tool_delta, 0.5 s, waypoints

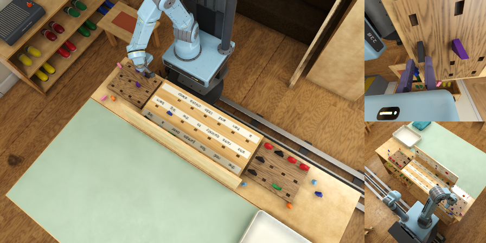R -291 1293 813, 0 100 1, -56 1 -83, 22. Base. Camera 1342, -6 93 37, 100 6 0

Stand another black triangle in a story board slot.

R500498521500500500500
